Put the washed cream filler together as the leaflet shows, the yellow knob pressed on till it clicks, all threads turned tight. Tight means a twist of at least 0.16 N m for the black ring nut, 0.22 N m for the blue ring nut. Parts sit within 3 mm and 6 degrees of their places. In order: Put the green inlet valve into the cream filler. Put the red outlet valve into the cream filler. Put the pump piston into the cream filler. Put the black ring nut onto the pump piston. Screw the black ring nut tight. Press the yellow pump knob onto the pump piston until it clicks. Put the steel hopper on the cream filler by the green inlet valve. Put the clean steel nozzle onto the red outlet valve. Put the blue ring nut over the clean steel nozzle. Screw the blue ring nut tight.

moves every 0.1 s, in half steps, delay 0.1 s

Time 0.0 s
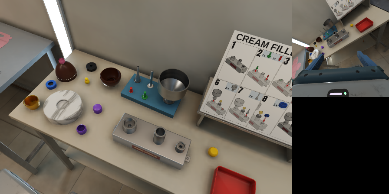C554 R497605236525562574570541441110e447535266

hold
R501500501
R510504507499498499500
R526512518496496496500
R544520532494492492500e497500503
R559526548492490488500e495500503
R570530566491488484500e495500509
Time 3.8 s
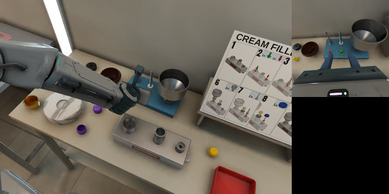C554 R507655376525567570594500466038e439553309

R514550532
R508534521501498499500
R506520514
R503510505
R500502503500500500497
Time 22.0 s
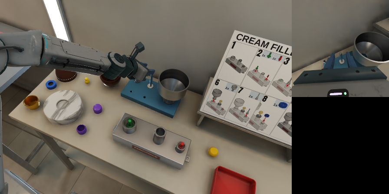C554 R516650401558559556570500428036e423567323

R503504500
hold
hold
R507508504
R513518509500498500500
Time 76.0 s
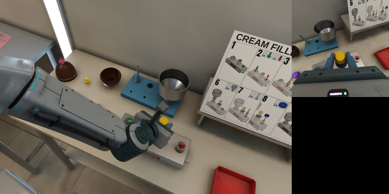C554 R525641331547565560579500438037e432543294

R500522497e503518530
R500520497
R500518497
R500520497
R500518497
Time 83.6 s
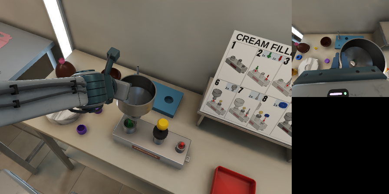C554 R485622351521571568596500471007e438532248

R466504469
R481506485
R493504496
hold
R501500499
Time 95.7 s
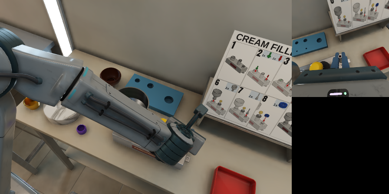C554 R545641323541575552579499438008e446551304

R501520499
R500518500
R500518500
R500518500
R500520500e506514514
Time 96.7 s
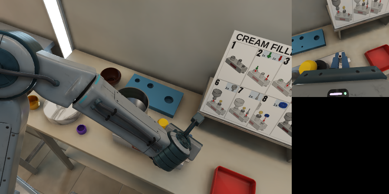C554 R545649323542574552579499438008e449556309

hold
R500500500500500500500
hold
hold
hold
R500500500500500500528
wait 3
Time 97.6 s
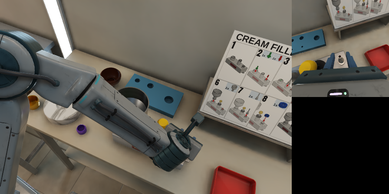C554 R545649323542574552579499438036e449556308

hold
R497492495
R491480489
R479458484500494503500
R467440483499486501503
R446428489500478500500e454448437
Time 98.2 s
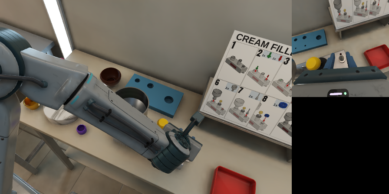C554 R540639320538575554583499444036e445549301

R426424498500472500505e442446424
R411430512500468500500e437448411
R405438519500468500506e438452401
R404452524499470501500
R409466526499474501500e443482449
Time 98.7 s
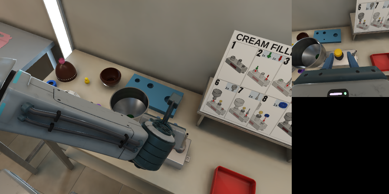C554 R519624323524575562594499465043e429536278

R408474530500474503500e433500491
R400478539499474501500e421510513
R393482544500474500505
R392490546500476500500
R395500548500478500503
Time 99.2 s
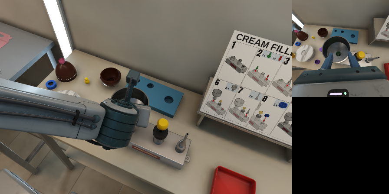C554 R493619334509575565599499487048e409539280

R396508550500478500500
R399514549499480501503
R401520551500484503500
R404526553501486501500e447518493
R407530553500488500500e453518493
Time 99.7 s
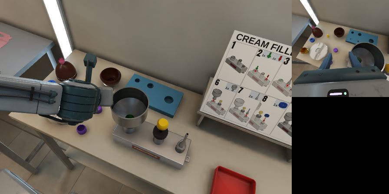C554 R467623348498576565600500503054e391544281

R409534553500492500505
R411538554500494500500
R414544554500496500503
R418546553
R419548554499500501503
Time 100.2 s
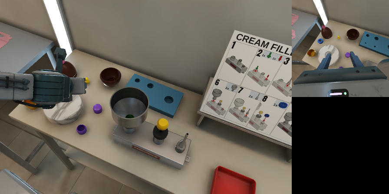C554 R442635364495576565600500508065e379551282

R421552555499504501500e449544518
R424556555500506500500e444552520
R427558555500508500500e446556519
R429558555500510500505e450556517
R432560555500510500500e451560518
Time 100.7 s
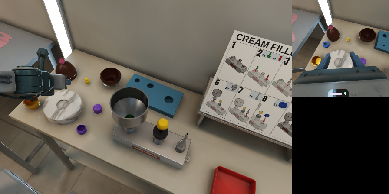C554 R424649378499577564600500502070e366565287

R432564555500512500500e454562518
R435566555500514500500e458564516
R438568554500516500504
R442570553500518500500
R450568549500516500500
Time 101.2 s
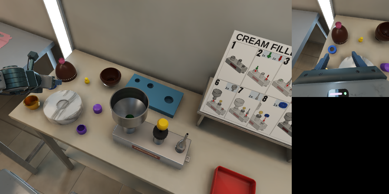C554 R405669394508577563599500487074e356581292

R461560543503514500500e481552524
R476546532503512500500e488544522
R487532521500508500500e494530516
R495520512500504500500
hold
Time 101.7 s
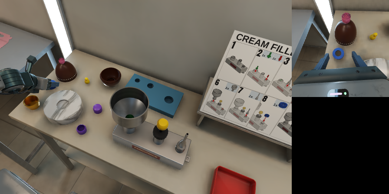C554 R401679401513577563598500479074e354590297

R499500501
hold
hold
hold
R495504506
R492512512
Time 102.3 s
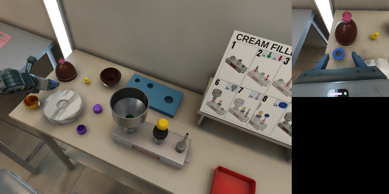C554 R400679401513577563598500479074e354591297

R495522517
R500528518
R502528515
R502520510
hold
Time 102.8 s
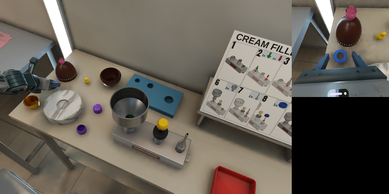C554 R400685405513577563598500479074e354596302

R501502501
hold
hold
R500500500500500500460
R500498500500500500460
R500498500500500500460
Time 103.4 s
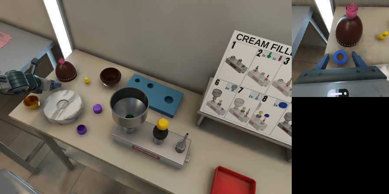C554 R400686406513577563598500479051e354596302

R500500500500500500490
R501500499500500500490
R501500499500500500490
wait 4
R501484499
R507466495500498500500e504476490
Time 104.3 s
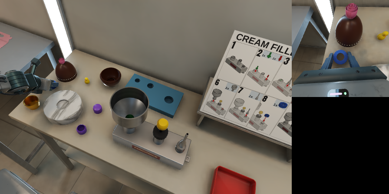C554 R400684405513577563598500479046e354595302

R526444486500494500500e508466488
R548430476500492500500e515452486
R565422467500490500500e523442489
R573424461500488500500e529440491
R577428459500488500500e535442494
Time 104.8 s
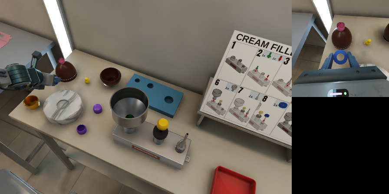C554 R411669400509577564599500486046e359582298

R580432456500488500500e541442496
R581432455500486500500e545440498
R580432453500484500500e550440499
R577434453499484501500e555442498
R578436452499484501500e559442497
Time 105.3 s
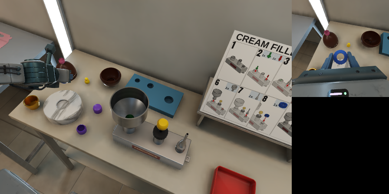C554 R431651387501576565600500499046e371567297

R581436452500484500500e563444495
R582436453500484500500e566446495
R581440452500484500500e571450496
R582442450500484500500e572456498
R585444450500482500500
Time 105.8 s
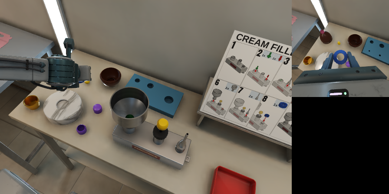C554 R452634374491576564599500514046e389553296

R585446450499482501500
R588450450499482501500
R589454448500482500500e580476504
R592462448500482500500e581484508
R595468448500484500500e586490512
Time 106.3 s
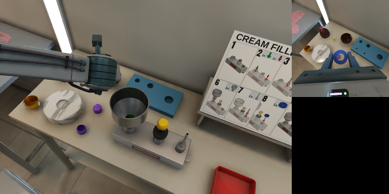C554 R475621359481576562595500530046e410545296

R598476448500484500500e590496516
R599484446500484500500e592506523
R601496448500484500500e597516530
R601504448500484500500e600526533
R602514449501484499500e604534531
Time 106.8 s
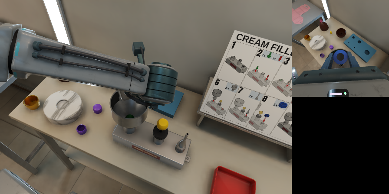C554 R503617343471577557589500545046e436548302

R601524448501486499500e606540528
R599534449500486500500e608546524
R597540452500488500500e607552518
R592548454500488500500e605548500
R587552454500490500500e601542483
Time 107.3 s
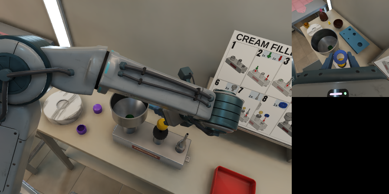C554 R529626330463577553583501556046e464560306

R577548459501492499500e587536478
R562542467501494499500e569528474
R541530478499496499500e548520479
R526518486499498499500
R511508494
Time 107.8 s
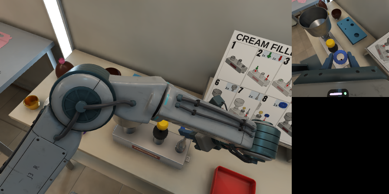C554 R543635322461577551579500561046e481567301

hold
R500500500
hold
hold
R496504502
R492508503501498501500
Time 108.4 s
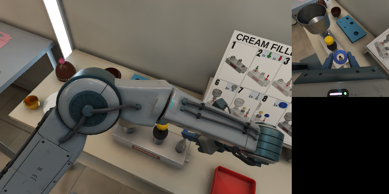C554 R543636322461577551579500561046e481568301

R492514503
R497518500500500500500
R500522500
R500528500
R500540500
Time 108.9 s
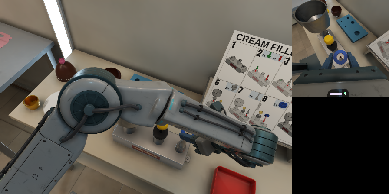C554 R542641322461577551579500561046e482569302

R500550500
R500554500
R500556500e511528515
R500556500e512530516
R500552500e513526512
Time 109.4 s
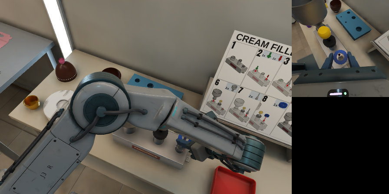C554 R542656322460576551579500561046e485576305

R500542497e510520507
R500532497
R500522500
R500516500
R500510500
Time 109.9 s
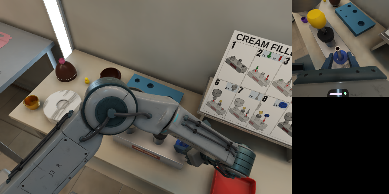C554 R542664322460576551579500561046e487579306

hold
hold
R501502501500510500500
R501502501500522500500
R503502503499540499500
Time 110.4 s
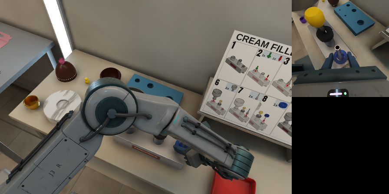C554 R542664322464576554583500555045e486578306

R503502503499556499500e464468508
R504502504500564500500
R504502501500564500500
R504502501500564500500e448466510
R504502501499564499500
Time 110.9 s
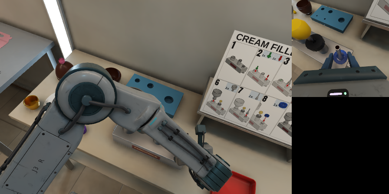C554 R543664322498576565600500503045e475569308

R504502501497560500500
R503502500500552500500
R503500500500536500500
R501500499500522500500e478494510
R501500499500510500500
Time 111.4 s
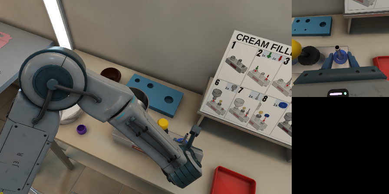C554 R544664322524576560593500464045e465564310

hold
hold
R500500500499500501517
hold
R500500500500500500500
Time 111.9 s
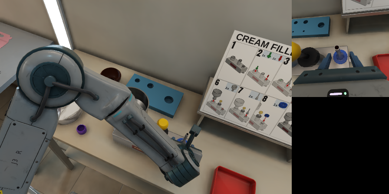C554 R544664322524577559593500462062e464564310

hold
R500500500500492500500
R499500501500478500500
R499502504499454499500
R496504504496424499500e560536492
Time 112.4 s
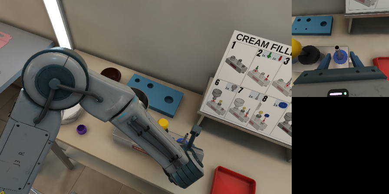C554 R544664323514577562598499478062e469565309

R495506503493402499500
R494508500490392499500e569560500
R493508499487388496500e558562507
R491510498487386491500e540558512
R491510495489386488500e526552516
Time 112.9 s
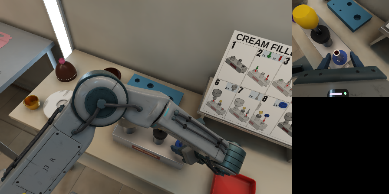C554 R542666323463584541573499568062e484580310

R493510493492386488500e512544519
R495510493495386488500e501536523
R498508493498386490500e491528525
R500506492501386493500e483518525
R502502491501386496500
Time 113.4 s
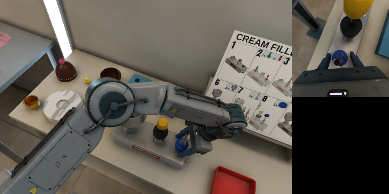C554 R541668320455589490478500597062e484588315

R502500491501386499500
R504500493500386500500e452490530
R505500494500396500500e446482527
R505500497499410499500e449474518
R505498497500432500500
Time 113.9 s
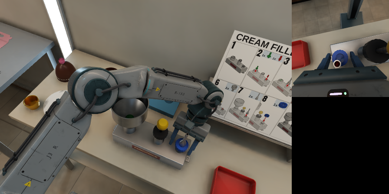C554 R543668319483589458407500537062e473585321

R504500498500456500500
R503500500500476500460
R500500500500490500460
R500500500501498499460
R500500500501500499490
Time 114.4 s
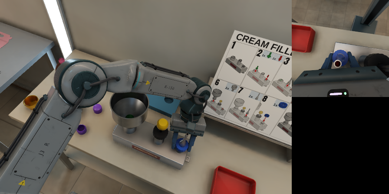C554 R543668319492589455401500516046e469582322

R500500500500508500490
R497500500499520499490
R497500500499544499500e520522502
R496500502499572499500
R495498503499592499500
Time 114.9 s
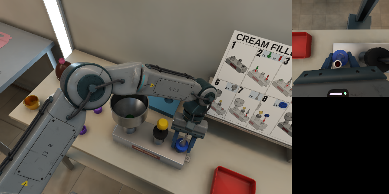C554 R542668319476589461415500553046e474586321

R493498505500604500500
R495498506500608500500e543516476
R495498509499610499500e531506480
R496498510499612501500e522494479
R499498510499612501500e508482483
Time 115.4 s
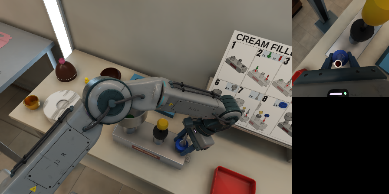C554 R541668321454589500498499600046e484588315

R501498511497610500500
R502498510499610501500
R503498511499610501500e473462497
R505498510499610501500e462462504
R508498509499610501500e452462508
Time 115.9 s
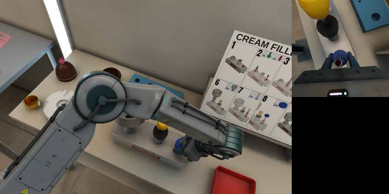C554 R542669322476589539584499555046e479579313

R507498507499608501500e445464513
R509498505499608501500e437470519
R509498505499608501500e430474521
R509498502500598503500e432482522
R507498501500582503500e440490522
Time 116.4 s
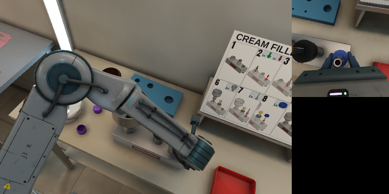C554 R544669323514589544596499472046e463571318

R506498503500562503500
R504498501500540503500
R503498503500522503500
hold
hold
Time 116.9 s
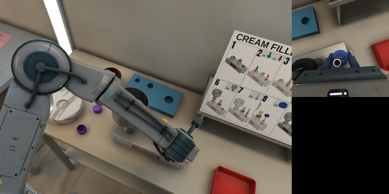C554 R544669323528589536580499440046e455571321

hold
R500500500500500500500
hold
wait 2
R500500500500498500516
hold
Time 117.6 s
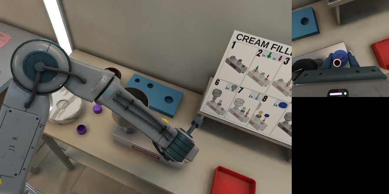C554 R545669323528589536580499440046e455570321

hold
hold
R500500500500494500500
R500498503501482501500
R500498503500462503500
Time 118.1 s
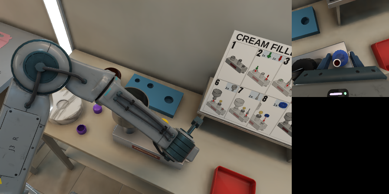C554 R544669323526589538584500445062e456570320

R497498503499434501500e551506482
R495500503500412500500
R493500502503398500500e571522478
R493500502501392501500
R493500499500390500500
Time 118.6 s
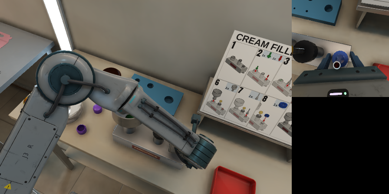C554 R543668323495589545599500511062e472574315

R491500498500390500500e556538488
R491498495501390501500e548542495
R494500495501390501500e538542499
R497500492500390500500e529540504
R497502492500390500500e516536509
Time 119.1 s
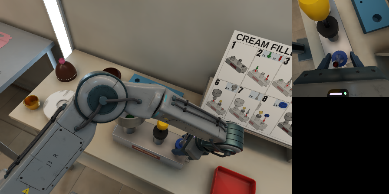C554 R542668322459589520544500590062e484584313

R497502492500390500500e504528514
R500500492501390501500e493524520
R501500493501390501500
R504502493501390499500
R505500494501392499500
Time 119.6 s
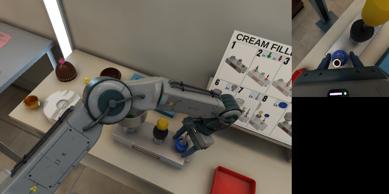C554 R542669320461589476447500585062e481589318

R504498496500400500500
R505500497499414499500e449478521
R504500498499432499500
R504500498500454500500
R503498500500474500460
